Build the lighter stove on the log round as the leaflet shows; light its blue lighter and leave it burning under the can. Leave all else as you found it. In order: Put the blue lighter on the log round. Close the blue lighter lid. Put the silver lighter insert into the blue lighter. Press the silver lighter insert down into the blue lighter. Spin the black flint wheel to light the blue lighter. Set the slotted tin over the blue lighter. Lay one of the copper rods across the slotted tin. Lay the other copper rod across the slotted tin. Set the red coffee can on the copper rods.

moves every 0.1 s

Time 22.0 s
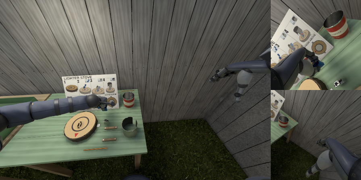C541 R585563315500600500490500600096t515488623i521606624m504606625r487607622l472604602e625521220 L440643353486599501497500400008t516465624i524441625m506443626r490458557l478459551e382570282

L476486483499525500500
L473495480499529500500
L471499479499531500500
L471500479500532499500e479482467
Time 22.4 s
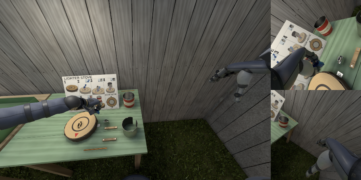C541 R585563315500600500490500600096t515488623i521606624m504606625r487607622l472604602e625521220 L427639343487599506451499413008t516465624i524441625m506443626r490458556l478458551e371564267

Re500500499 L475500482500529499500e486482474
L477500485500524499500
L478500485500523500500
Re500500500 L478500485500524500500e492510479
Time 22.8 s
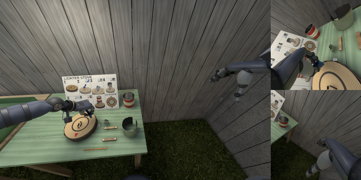C541 R585563315500600500490500600096t515488623i521606624m504606625r487607622l472604602e625521220 L417639337491599511423500436008t516465624i524441625m506443626r490458556l478458551e365560256

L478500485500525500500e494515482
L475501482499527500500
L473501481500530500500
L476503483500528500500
